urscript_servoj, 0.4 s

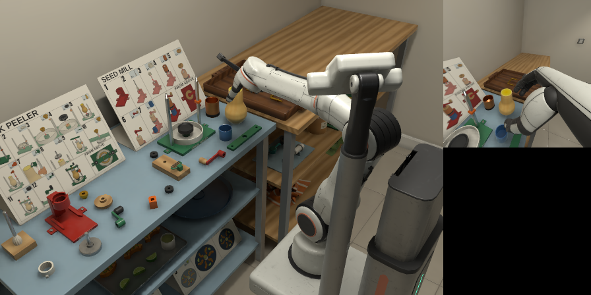R joints 14 -24 121 -61 50 90, 537 -223 224, 58 -8 -81, 11 -98 18, 80, tips 21 16 177, 33 117 178, 9 117 178, -14 57 94, -30 55 85. Torso joints 334. Base. Camera -325 853 985, 53 -60 -59, -77 -64 -4
servoj([0.2504, -0.4115, 2.1109, -1.0681, 0.8648, 1.5713])
rq_move(105)
set_thumb([0.021, 0.016, 0.177])
set_index([0.033, 0.117, 0.178])
set_middle([0.009, 0.117, 0.178])
set_ring([-0.014, 0.057, 0.094])
set_little([-0.030, 0.055, 0.085])
set_torso([0.334])
set_base([0.000, 0.000, 0.0000])

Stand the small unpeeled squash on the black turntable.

servoj([0.2405, -0.3896, 2.1322, -1.2110, 0.9967, 1.9112])
set_thumb([0.021, 0.015, 0.177])
set_index([0.034, 0.116, 0.178])
set_ring([-0.015, 0.057, 0.094])
